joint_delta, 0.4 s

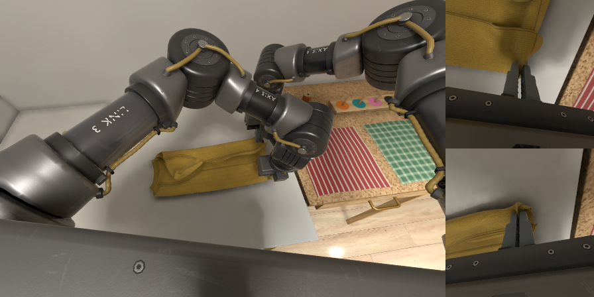R joints 97 2 -125 77 -60 19 -27, 544 -81 40, -10 -2 -99, 24 -97 0, 3. L joints 90 -23 -111 86 -76 -8 34, 408 -114 39, 19 5 -98, 24 -97 0, 7. Torso joints 705. Base. Head 6 57. Camera 119 7 608, 54 6 -84, 10 -99 0

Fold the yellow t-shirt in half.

R530492519515480520517497 L560519504565518541540501 B500500500
